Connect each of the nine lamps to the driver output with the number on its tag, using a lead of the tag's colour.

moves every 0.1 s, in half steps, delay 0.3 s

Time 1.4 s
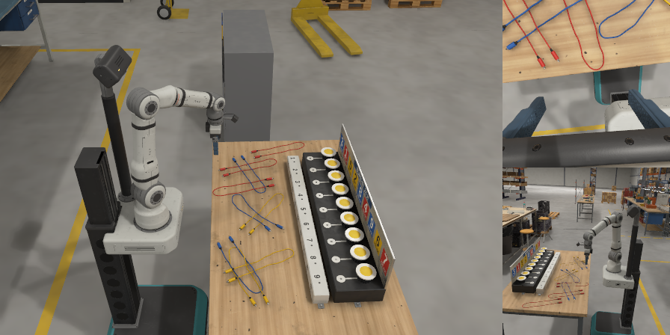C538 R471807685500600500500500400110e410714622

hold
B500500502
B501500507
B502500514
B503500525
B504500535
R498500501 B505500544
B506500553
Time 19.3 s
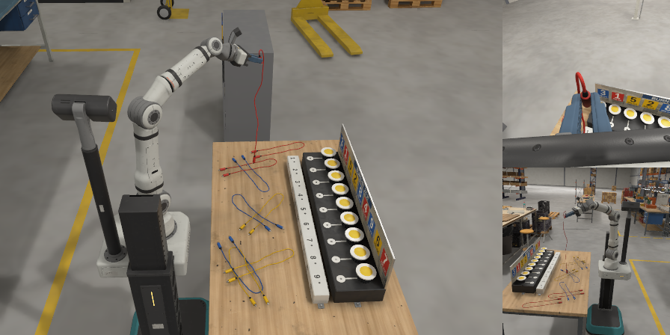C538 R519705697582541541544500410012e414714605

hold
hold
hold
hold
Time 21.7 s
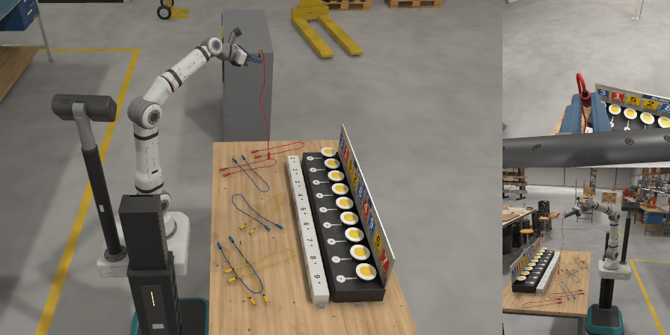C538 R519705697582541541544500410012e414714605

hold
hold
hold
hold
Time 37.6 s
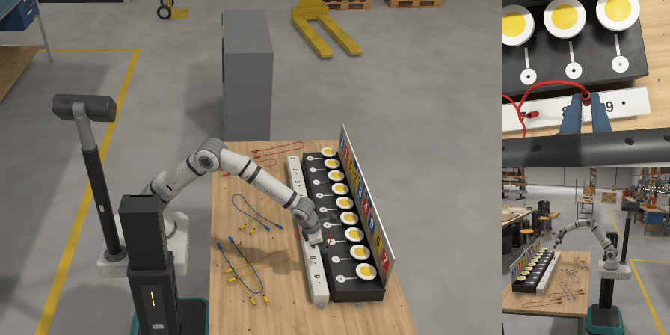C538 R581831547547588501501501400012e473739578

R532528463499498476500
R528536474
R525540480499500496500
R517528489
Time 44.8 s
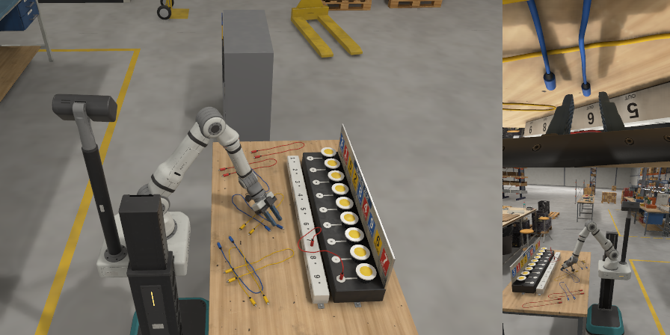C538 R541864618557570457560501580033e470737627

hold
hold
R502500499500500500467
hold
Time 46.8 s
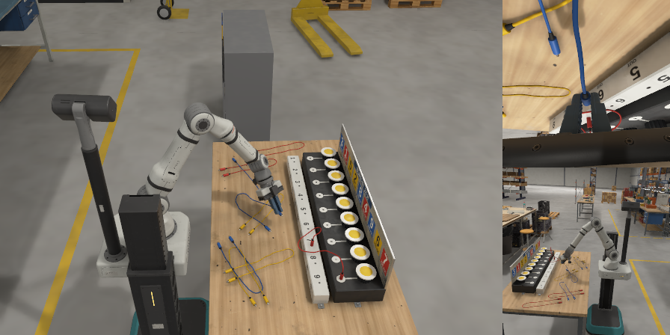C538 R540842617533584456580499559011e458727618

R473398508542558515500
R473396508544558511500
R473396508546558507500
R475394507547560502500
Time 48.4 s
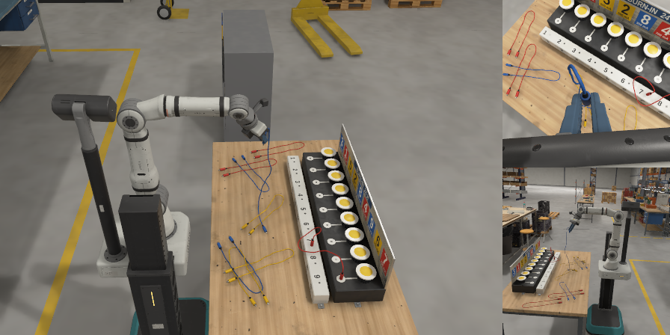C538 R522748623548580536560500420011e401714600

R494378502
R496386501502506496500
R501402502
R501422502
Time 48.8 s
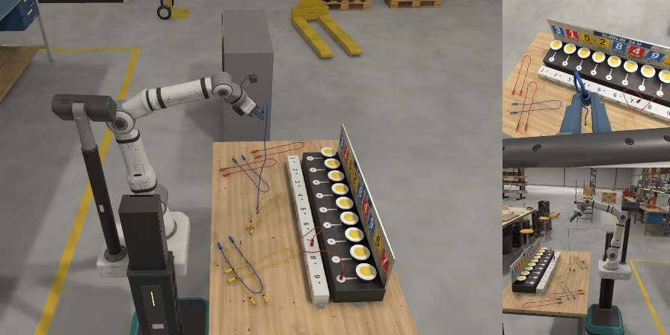C538 R519721624563571531545500411011e395715599

R498454501
hold
R502498499
hold
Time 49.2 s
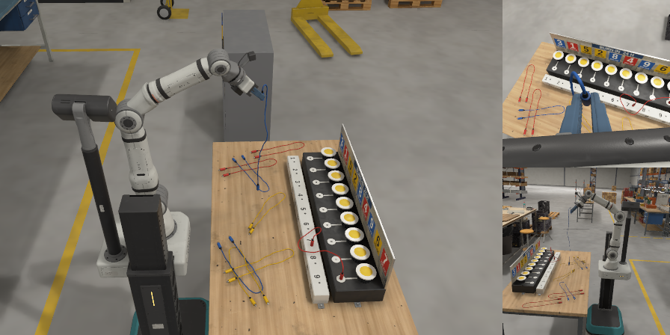C538 R519705624563571531544500410011e403714600

R500500500
hold
hold
hold
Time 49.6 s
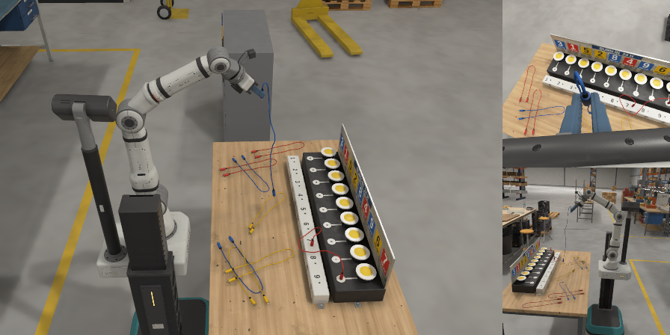C538 R519705624563571531544500410011e403714600

hold
hold
hold
hold
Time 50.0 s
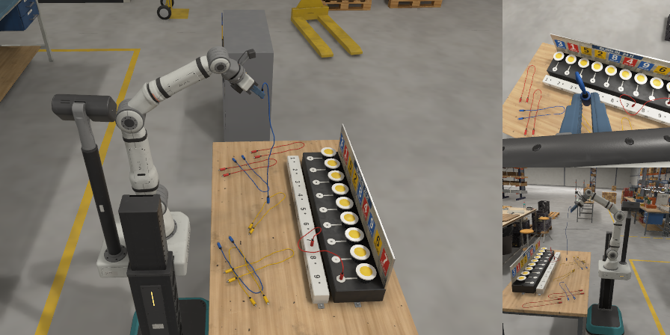C538 R519705624563571531544500410011e403714600

hold
hold
hold
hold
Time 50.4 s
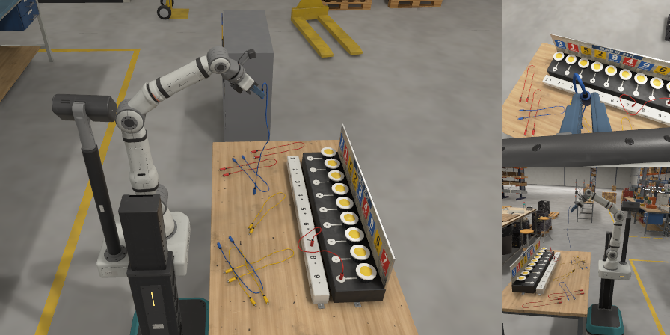C538 R519705624563571531544500410011e403714600

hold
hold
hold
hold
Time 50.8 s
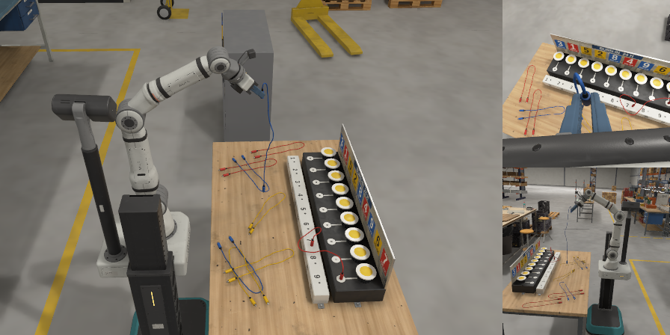C538 R519705624563571531544500410011e403714600

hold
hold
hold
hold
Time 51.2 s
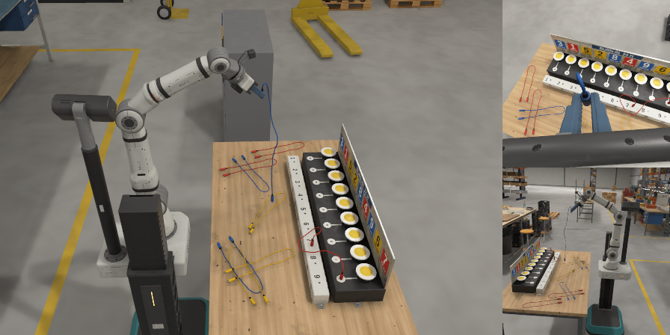C538 R519705624563571531544500410011e403714600

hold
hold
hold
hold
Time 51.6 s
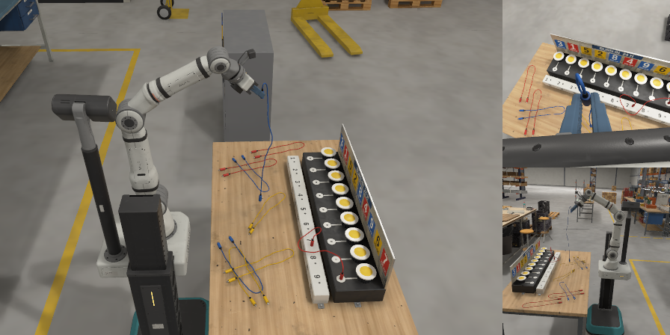C538 R519705624563571531544500410011e403714600

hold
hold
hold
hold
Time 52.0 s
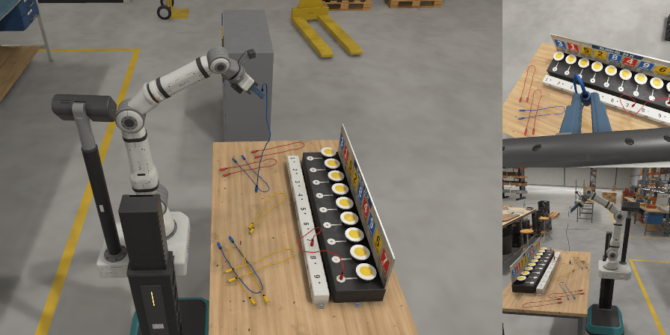C538 R519705624563571531544500410011e403714600

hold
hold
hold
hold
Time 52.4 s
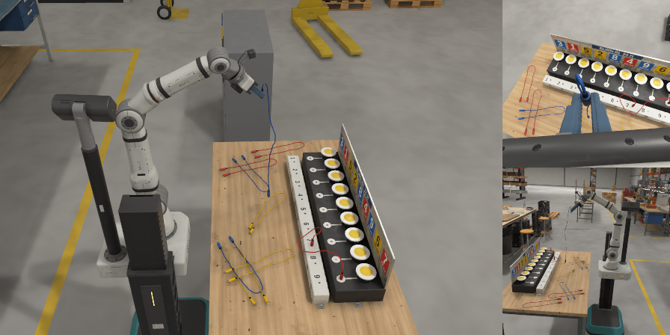C538 R519705624563571531544500410011e403714600

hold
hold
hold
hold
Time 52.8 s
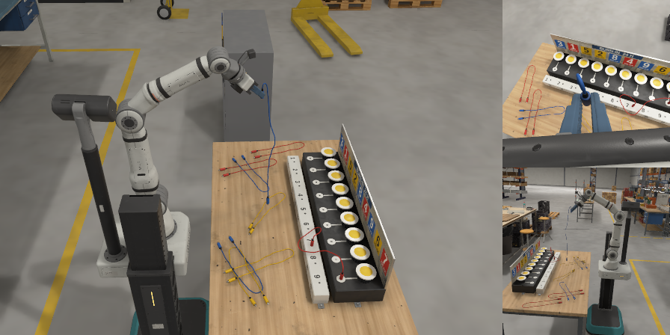C538 R519705624563571531544500410011e403714600

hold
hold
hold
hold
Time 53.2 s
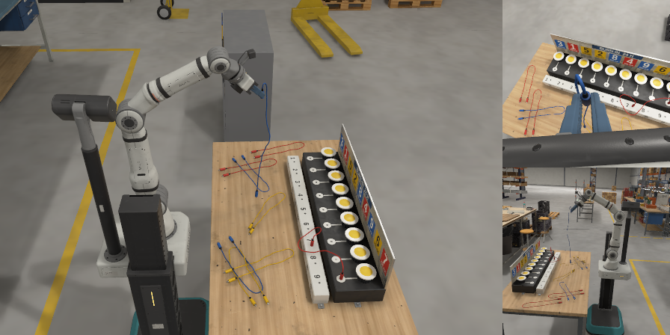C538 R519705624563571531544500410011e403714600

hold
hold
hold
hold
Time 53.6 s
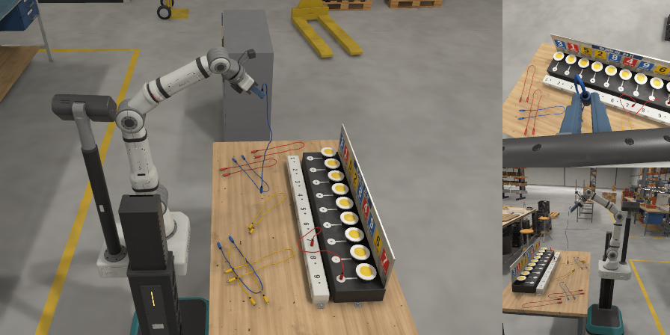C538 R519705624563571531544500410011e403714600

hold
R506524478
R513550455
R517570434
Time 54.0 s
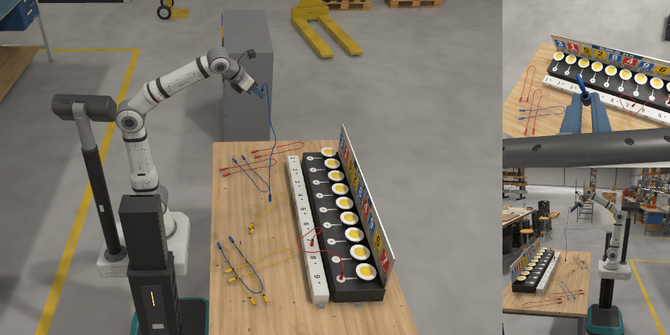C538 R519705624563571531544500410011e403714600

R520582424
R522594420
R523600419
R523602422
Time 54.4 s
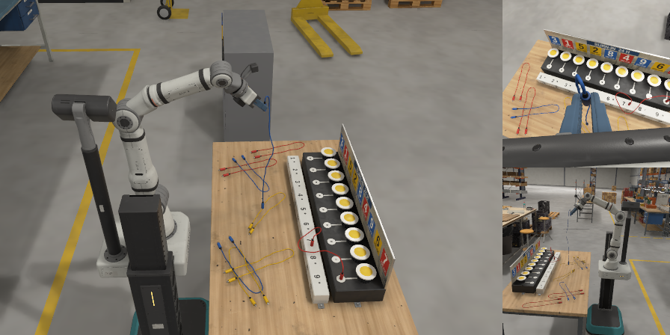C538 R522716614563571532545500410011e400714601

R521606423498500501500
R521610428
R523612434
R523614442
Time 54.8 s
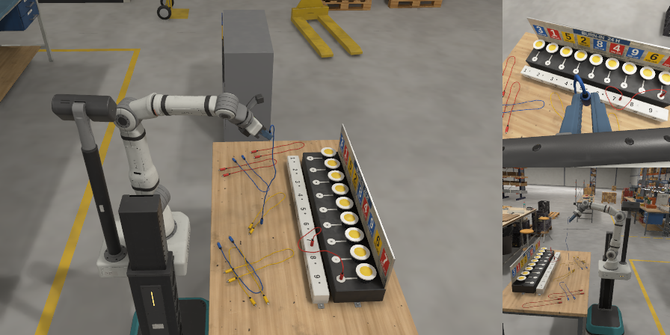C538 R527737597563571532544500410011e400714603

R525618448
R533620454500500500500
R539618459
R553614467
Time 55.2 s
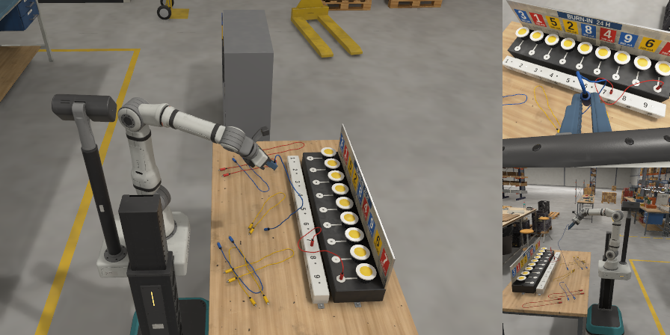C538 R532763582563571531545500410011e409713601

R563610474
R579602482
R593592489
R602582495
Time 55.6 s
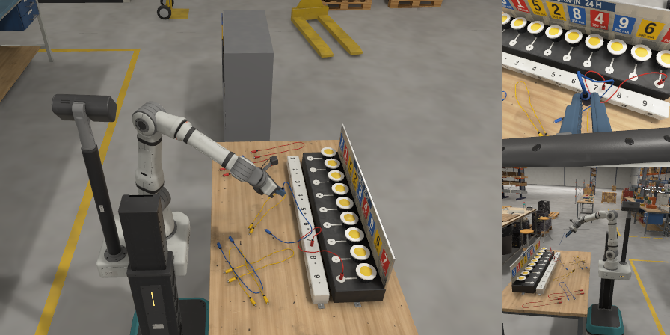C538 R542787575563571532545500410011e425715594

R606578499
R608576502
R607578508
R600586511
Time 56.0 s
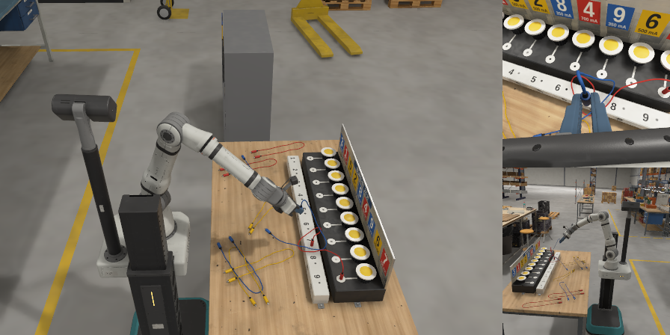C538 R562806573563571531544500410011e447722586

R589592514
R573592517
R559588515
R541574511
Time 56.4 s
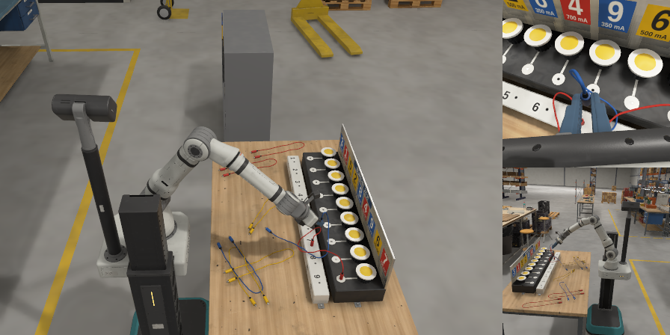C538 R583825575563571531544500410011e469734582

R526558510
R513532507
hold
hold
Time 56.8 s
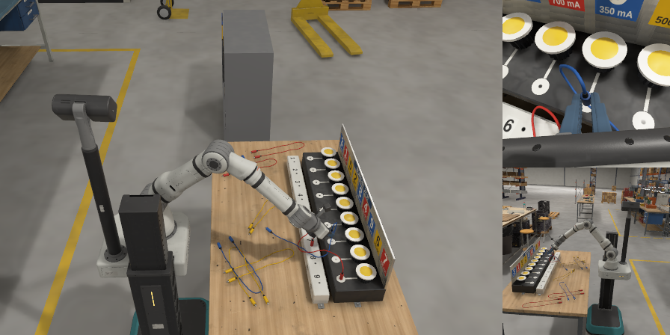C538 R592841578563571531544500410011e481745580

hold
hold
R504506499
R509512498
R507514499
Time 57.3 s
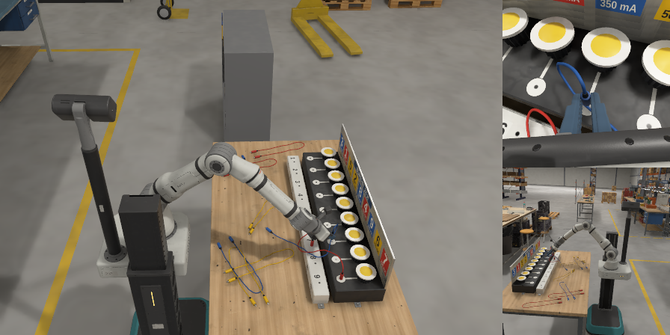C538 R592842578563571531544500410011e482746580

R501510502
R490504503
R482502506
R476500508
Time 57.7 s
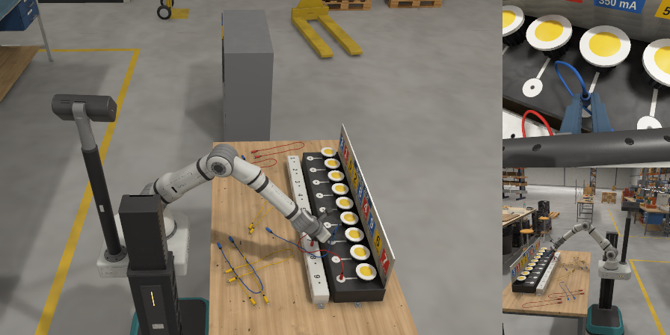C538 R594845578563571531544500410011e483748580

R476498508
R485498507
R497496502
R510492497
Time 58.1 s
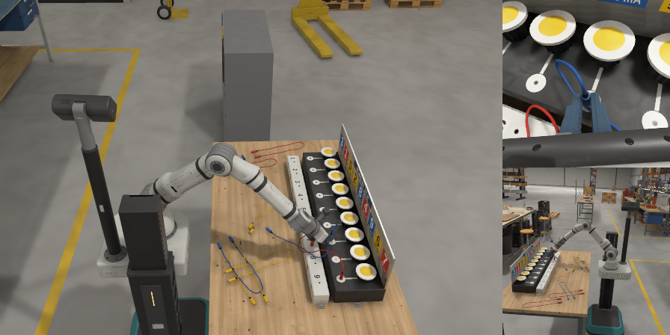C538 R590845579563571531544500410011e481745581

R519488493
R519488493
R515490493
hold
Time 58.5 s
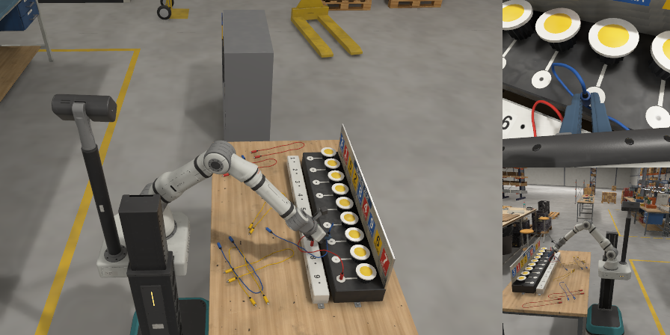C538 R589844580563571531544500410011e481745581

hold
hold
R501504502
R501510502498500501500
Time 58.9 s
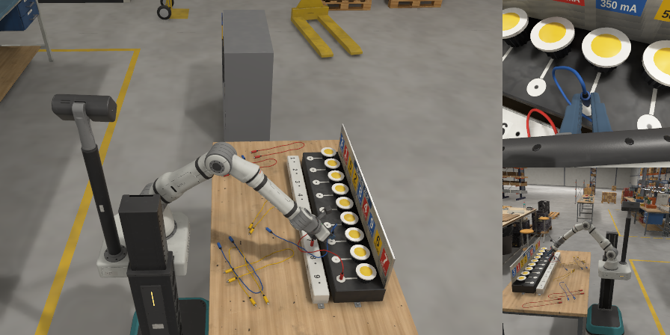C538 R592842578563571531544500410011e482746580

R501514502
R500514500
R500514500
R500514500
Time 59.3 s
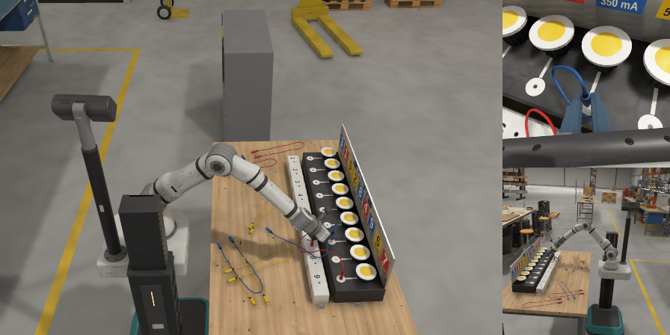C538 R593844579563572531544500410011e482747581

R500518500
R500526500
R500534500
R500540500
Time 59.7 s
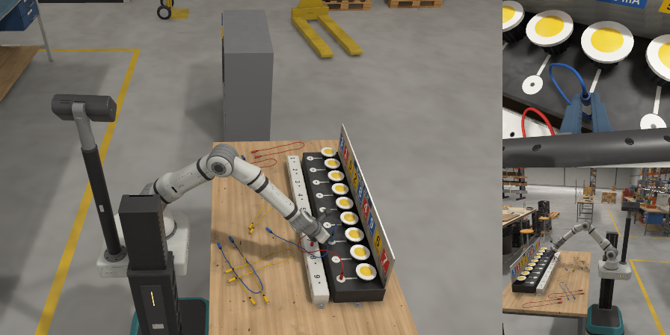C538 R593846578563571531544499410011e483748580

hold
hold
R500518500
R500506500
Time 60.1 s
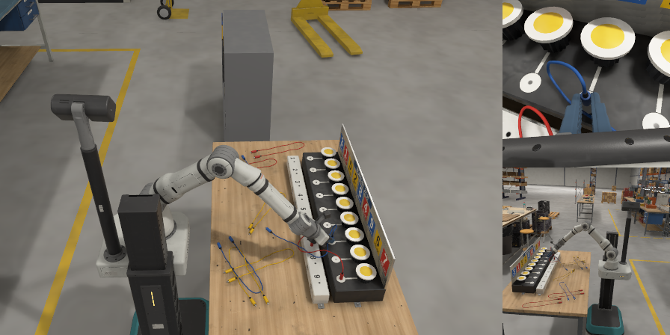C538 R593848578565570531544499410011e484749580

R500500500
R500496500
R500494500
hold
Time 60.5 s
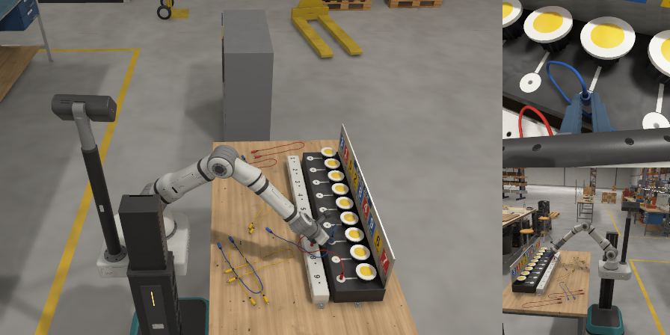C538 R593848578563571531544500410011e484749580

hold
R500498500
hold
hold
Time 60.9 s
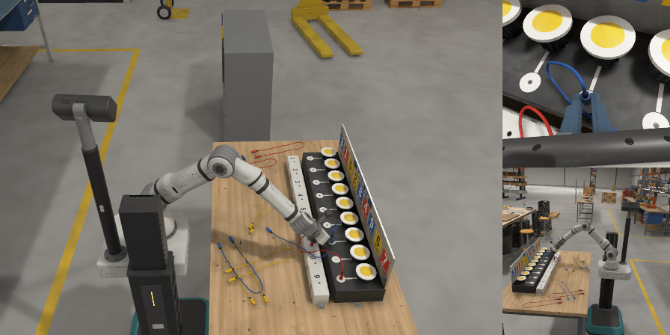C538 R593848578562572531544500410011e484748580

R500498500500500500500
R500500500
hold
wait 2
R500500500500500500510
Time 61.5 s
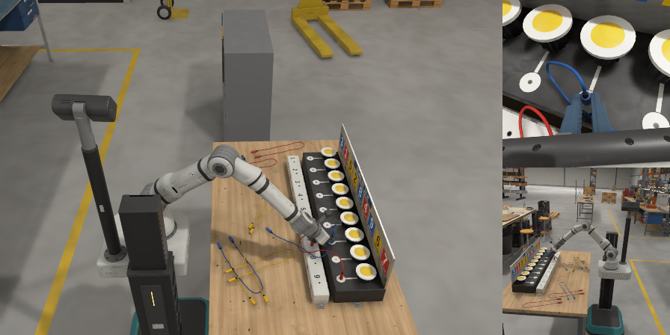C538 R593848578562572531544500410011e484749580

R500500500500500500507
hold
hold
R497498500500500500513
R490490497
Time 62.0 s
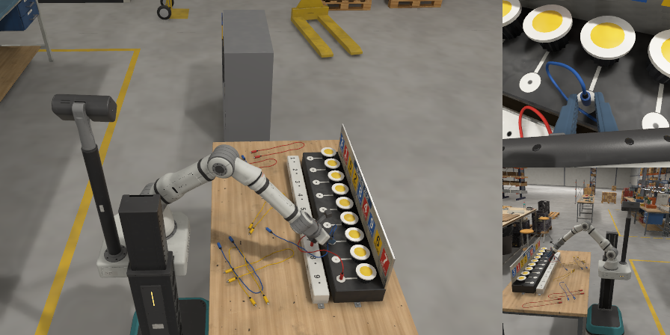C538 R593848578562572531544500410019e484749580

R484478492
R476462488500500497500
R467448487500502500500
R460434491498504504500
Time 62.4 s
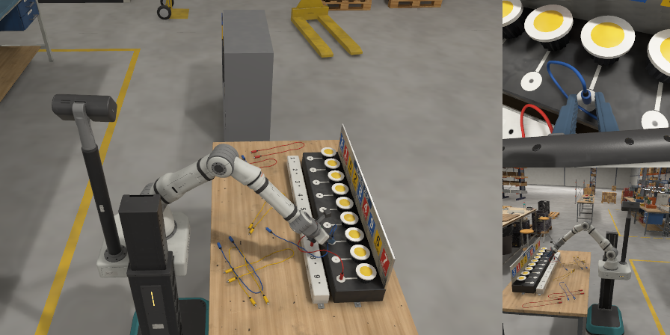C538 R591846578562572531544500410031e482747580

R455430497496508511500
R454442503493514518500
R458460507492520522500
R461476512491524525500
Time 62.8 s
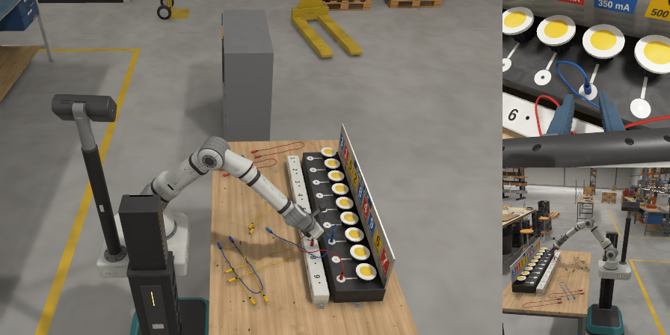C538 R585835576562573529542499409032e475740581

R463484514491526527500
R461488518492528529500
R457492520493530533500
R450498526496536541500
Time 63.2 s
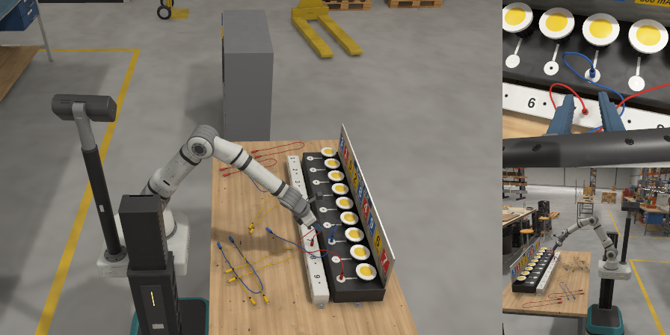C538 R576827577553583516529500404032e466732586

R444504528495542546500
R440514534499546551500
R437520539503548553500
R438530541510550555500
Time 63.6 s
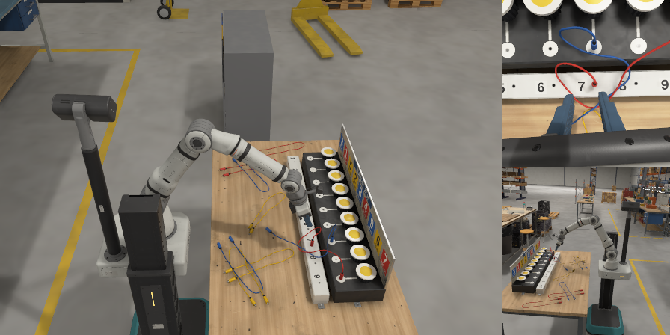C538 R566826582532595503506501400032e463729592

R439534545514550555500
R441544545520548553500
R443550547524548550500
R443558544528548546500
